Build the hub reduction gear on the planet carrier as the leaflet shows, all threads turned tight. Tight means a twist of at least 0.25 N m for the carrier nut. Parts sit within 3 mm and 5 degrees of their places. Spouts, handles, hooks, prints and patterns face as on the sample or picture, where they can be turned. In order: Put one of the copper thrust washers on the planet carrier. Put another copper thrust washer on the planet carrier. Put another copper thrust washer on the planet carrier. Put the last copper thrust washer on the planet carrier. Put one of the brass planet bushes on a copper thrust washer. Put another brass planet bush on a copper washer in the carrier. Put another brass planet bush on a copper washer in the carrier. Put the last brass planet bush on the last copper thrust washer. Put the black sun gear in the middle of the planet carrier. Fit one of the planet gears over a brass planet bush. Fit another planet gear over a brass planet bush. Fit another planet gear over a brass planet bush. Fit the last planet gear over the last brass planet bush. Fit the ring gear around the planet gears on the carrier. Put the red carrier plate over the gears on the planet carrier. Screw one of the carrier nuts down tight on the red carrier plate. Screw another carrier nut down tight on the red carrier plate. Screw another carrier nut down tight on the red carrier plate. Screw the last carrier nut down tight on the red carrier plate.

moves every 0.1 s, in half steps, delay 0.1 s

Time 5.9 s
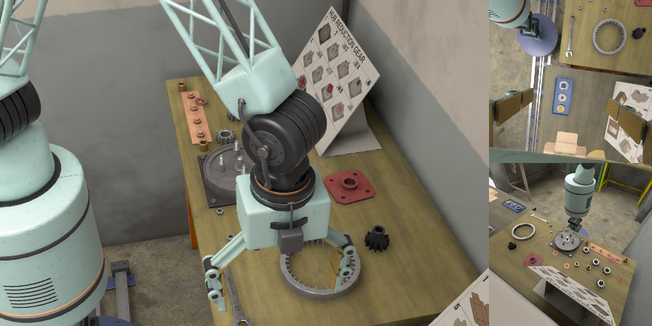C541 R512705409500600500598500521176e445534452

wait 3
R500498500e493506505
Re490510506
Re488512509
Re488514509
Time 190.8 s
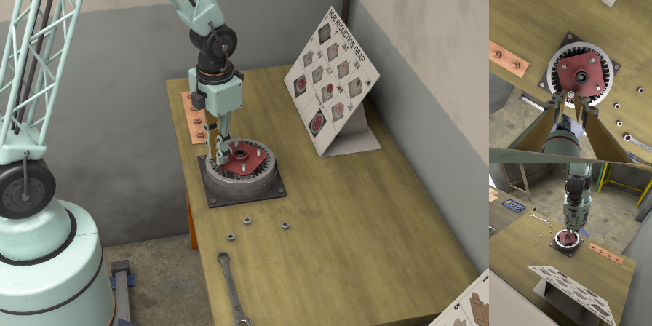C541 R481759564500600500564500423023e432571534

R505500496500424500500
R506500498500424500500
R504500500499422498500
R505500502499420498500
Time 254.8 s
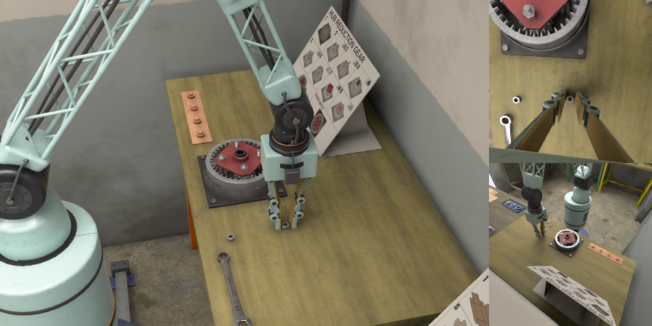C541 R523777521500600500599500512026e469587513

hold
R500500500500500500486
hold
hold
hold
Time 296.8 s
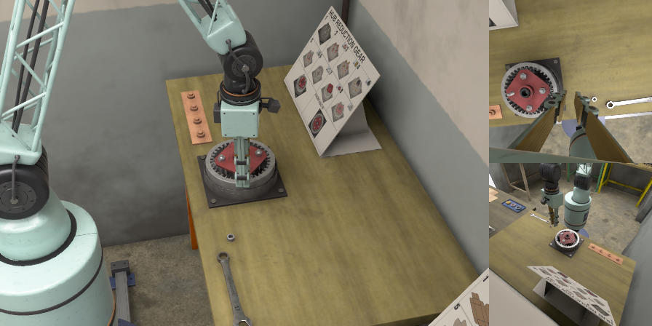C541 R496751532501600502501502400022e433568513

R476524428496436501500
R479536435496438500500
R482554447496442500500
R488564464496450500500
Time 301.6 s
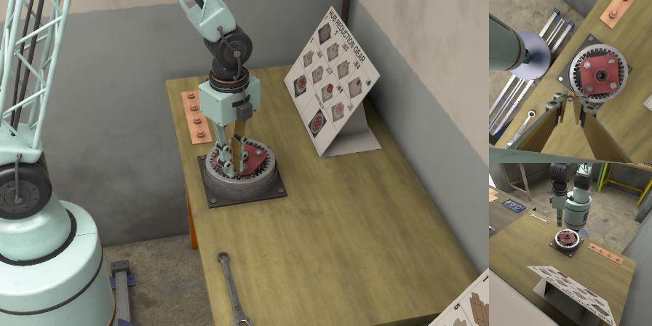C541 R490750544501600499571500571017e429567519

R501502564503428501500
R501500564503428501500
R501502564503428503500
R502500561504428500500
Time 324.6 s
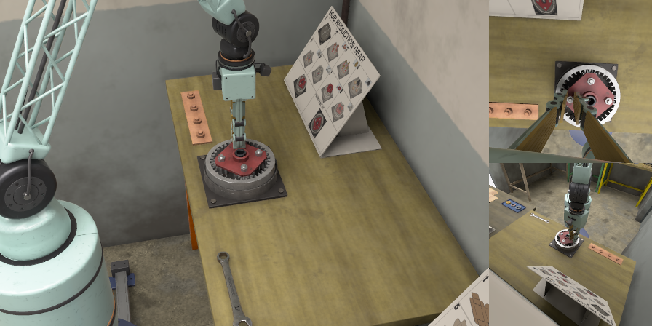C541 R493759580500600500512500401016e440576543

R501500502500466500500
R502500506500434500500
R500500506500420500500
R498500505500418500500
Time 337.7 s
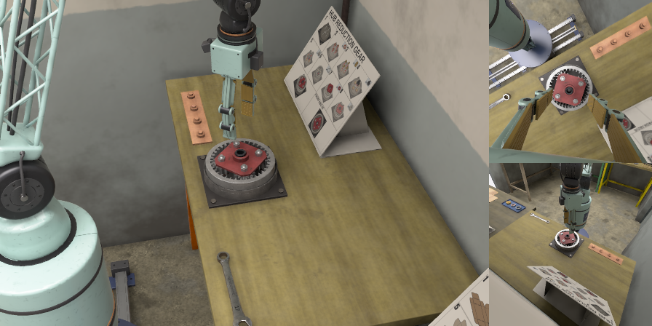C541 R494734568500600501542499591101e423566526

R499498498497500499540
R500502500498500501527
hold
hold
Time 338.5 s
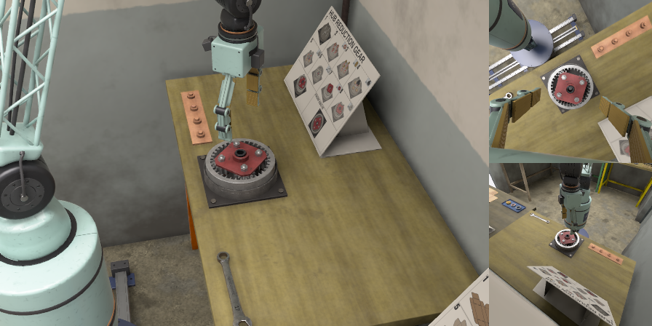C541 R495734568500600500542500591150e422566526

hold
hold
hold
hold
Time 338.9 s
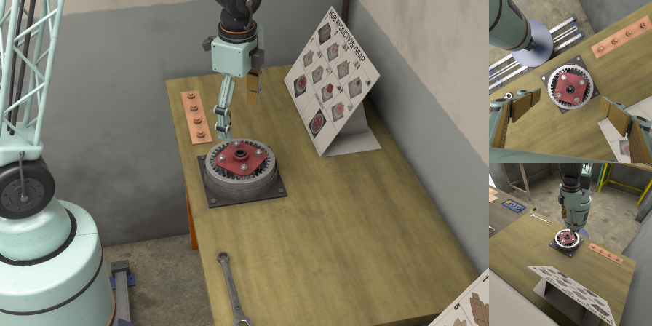C541 R495734568500600500542500591150e422566526

done
